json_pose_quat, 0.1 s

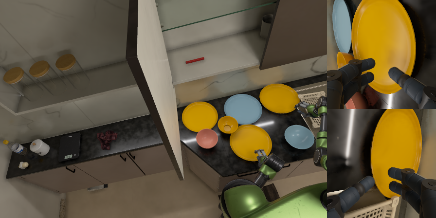R 687 -429 72, 67 27 -69, 64 26 72, 20, tips 0 -19 145, 12 18 146, -12 18 146. L 415 -54 88, 75 1 -67, -67 2 -75, 20, tips 0 19 145, 12 -18 147, -12 -18 147. Base. Camera -32 356 1474, 56 8 -83, -12 -98 -18
{"right": {"position": [0.687, -0.429, 0.072], "rotation": [0.218, 0.516, 0.762, 0.325], "gripper": 0.020, "thumb": [0.000, -0.019, 0.145], "index": [0.012, 0.018, 0.146], "middle": [-0.012, 0.018, 0.146]}, "left": {"position": [0.415, -0.054, 0.088], "rotation": [0.295, -0.639, 0.652, -0.282], "gripper": 0.020, "thumb": [0.000, 0.019, 0.145], "index": [0.012, -0.018, 0.147], "middle": [-0.012, -0.018, 0.147]}, "base": [0.000, 0.000, 0.000]}

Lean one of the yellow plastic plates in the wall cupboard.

{"right": {"position": [0.687, -0.428, 0.071], "index": [0.012, 0.018, 0.147], "middle": [-0.012, 0.018, 0.147]}, "left": {"position": [0.381, -0.063, 0.073], "rotation": [0.284, -0.661, 0.639, -0.272], "thumb": [0.000, 0.019, 0.146]}}
